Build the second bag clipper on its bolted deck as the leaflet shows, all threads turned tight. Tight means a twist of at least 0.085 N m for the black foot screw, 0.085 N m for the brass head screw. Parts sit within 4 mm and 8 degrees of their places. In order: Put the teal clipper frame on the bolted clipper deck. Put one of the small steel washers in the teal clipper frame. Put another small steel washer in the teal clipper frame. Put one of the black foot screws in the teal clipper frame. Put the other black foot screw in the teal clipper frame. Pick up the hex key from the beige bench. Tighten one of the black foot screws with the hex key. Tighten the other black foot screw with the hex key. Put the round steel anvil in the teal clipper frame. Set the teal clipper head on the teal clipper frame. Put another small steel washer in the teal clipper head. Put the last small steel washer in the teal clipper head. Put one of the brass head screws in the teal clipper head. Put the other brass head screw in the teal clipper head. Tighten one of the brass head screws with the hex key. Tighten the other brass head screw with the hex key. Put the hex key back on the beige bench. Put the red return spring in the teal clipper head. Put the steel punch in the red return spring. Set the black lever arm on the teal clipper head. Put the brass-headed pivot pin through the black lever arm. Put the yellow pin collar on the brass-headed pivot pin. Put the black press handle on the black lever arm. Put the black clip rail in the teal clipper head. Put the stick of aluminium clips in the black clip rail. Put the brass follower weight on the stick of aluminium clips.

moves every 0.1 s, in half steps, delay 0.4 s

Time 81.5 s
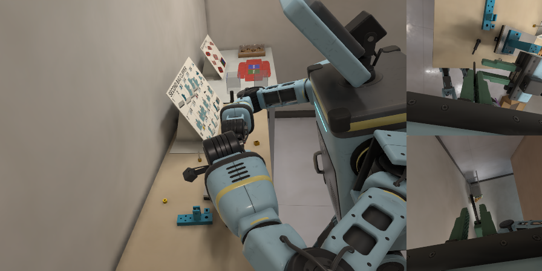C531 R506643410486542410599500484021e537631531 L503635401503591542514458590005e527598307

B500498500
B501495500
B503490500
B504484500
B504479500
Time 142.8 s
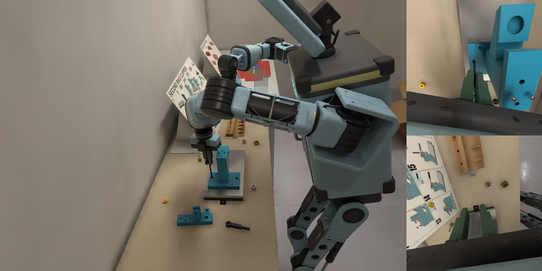C531 R519658578500600500599500484021e581607624 L488679495503600500591497458005e504582434

L502504501506586499500
L502504501506604499500
L500504500506606499500
L500504500506608499500
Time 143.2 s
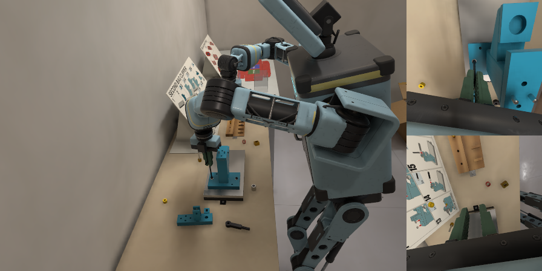C531 R519658578499600500599500484021e581607624 L488680495503600499591497458005e504582435

L501504498506606499500
L500504500506606499500
L500504500505606496500
L500504500504606498500e496518489
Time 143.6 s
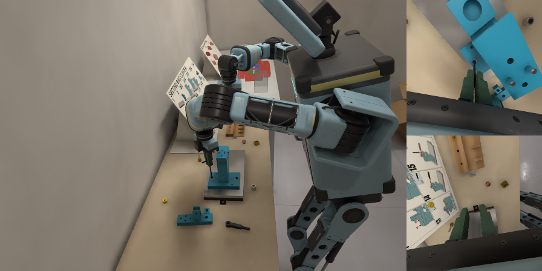C531 R519658578500600500599500484021e581607624 L488680495502600500543499410005e503586432

L501504498506608499500
L501504498506608499500
L500504500504606498500
L500504500504606498500e498516493
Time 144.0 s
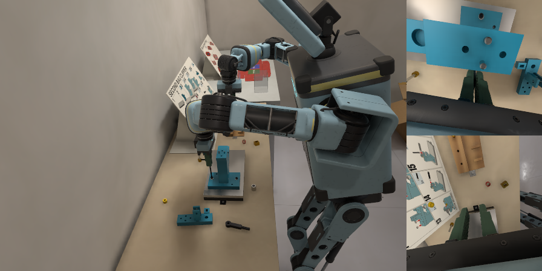C531 R519658578500600500599500484021e581607624 L488680495502600501467502405005e501590428

L500504500507606498500
L501504498507606498500
L500504500506606499500
L502504501504606498500e498512499
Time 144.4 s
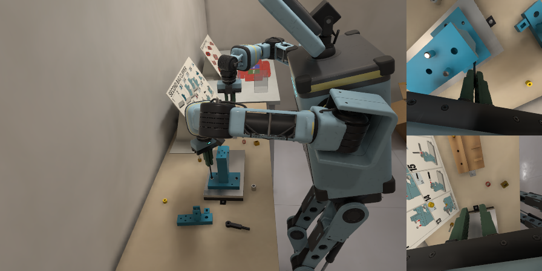C531 R519658578500600500599500484021e581607624 L488680495503600501410503456005e501594426

L500504500504606498500
L501504498506606499500
L501504498506606499500
L501504498504606498500
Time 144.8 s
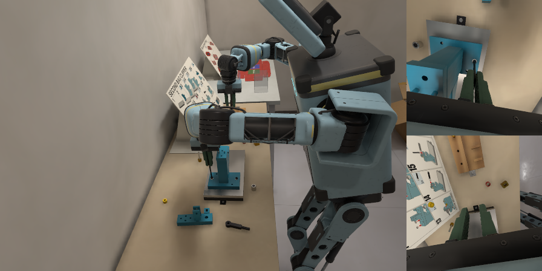C531 R519658578500600500599500484021e581607624 L488680495504600502405503532005e500597424

L500504500504606498500e500508500
L500504500504608498500
L500504500506606499500
L501504498506606499500
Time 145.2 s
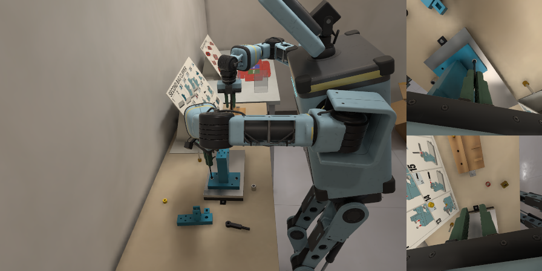C531 R519658578500600500599500484021e581607624 L488680495504600501456501590005e500600424

L501504498504604498500
L500504500504590498500e500504500
L500502500504570498500
L500496500503540500500
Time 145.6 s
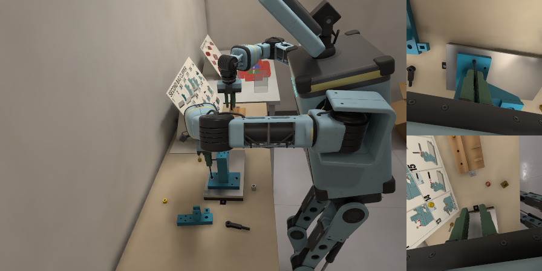C531 R519658578499600500599500484021e581607624 L488680495504600500531499595005e500602424

L500490500500508500500
L500488500497460500500
L500494500497418500500
L500500500496400499500
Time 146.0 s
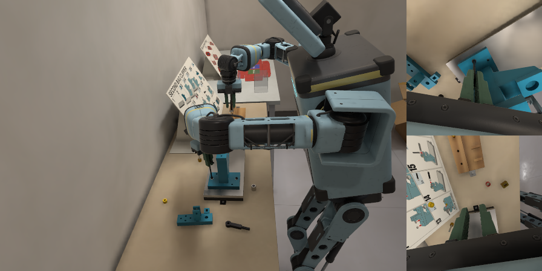C531 R519658578500600500599500484021e581607624 L488680495504600500582497557005e500603423

L500502500494398501500e500490503
L500502500494398501500
L500500500494396501500
L500498500494396501500
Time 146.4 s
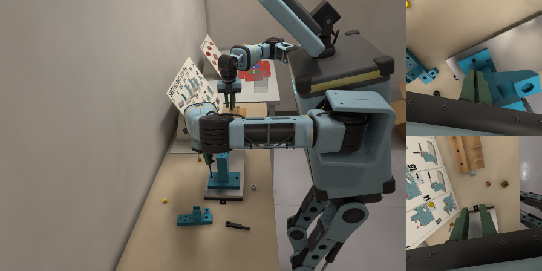C531 R519658578499600500599501484021e581607624 L488679495504600500572497569005e500602423

L500500500496396502500e503486502
L500502500496396502500
L500500500496396499500
L500502500496396499500
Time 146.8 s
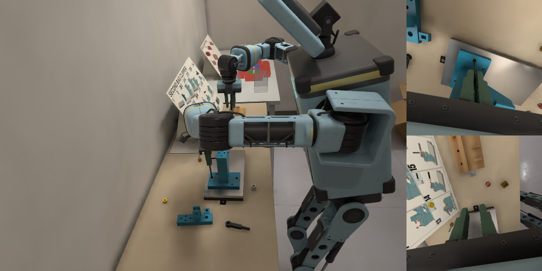C531 R519658578500600500599500484021e581607624 L488679495505600500504500600005e500600424

L498498499494396501500e502482504
L500498500494396501500
L502500501496396502500
L500502500494396501500
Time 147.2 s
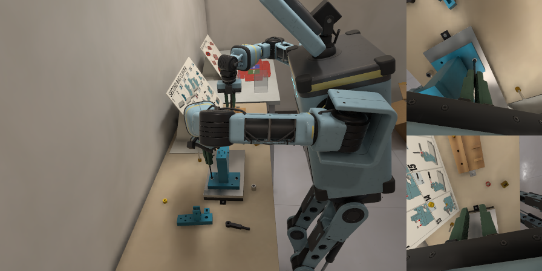C531 R519658578499600500599501484021e581607624 L488679495504600501433502574005e500598424

L500500500494396501500
L500500500494396501500e504480511
L500500500494396501500
L500498500494396501500
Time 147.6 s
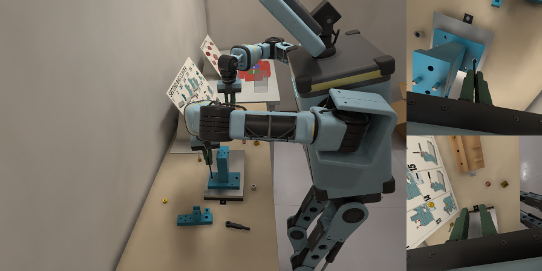C531 R519658578500600500599500484021e581607624 L488679495504600502400504496005e501594425

L500500500494398501500
L500500500496398502500
L500500500496396502500e506476515
L498500499494394501500
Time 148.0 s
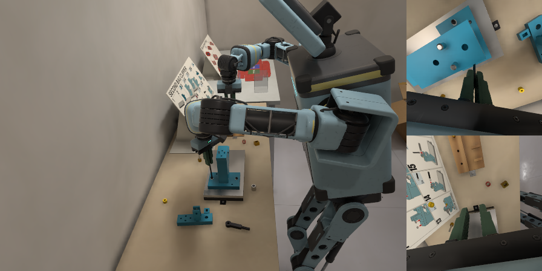C531 R519658578499600500599500484021e581607624 L488679495503600502431503427005e501591427

L500500500494396501500
L500498500494398501500
L501500498496398499500
L500500500497408500500
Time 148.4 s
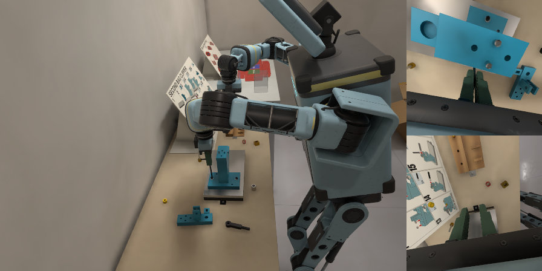C531 R519658578500600500599500484021e581607624 L488679495502600501491501400005e502587429

L500500500497426500500
L500504500497456500500
L500506500
L500510500
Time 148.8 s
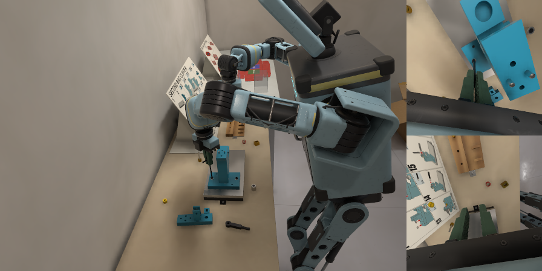C531 R519658578499600500599500484021e581607624 L488679495503600500571498429005e504583433

L500508500
hold
hold
L500504500503544500500
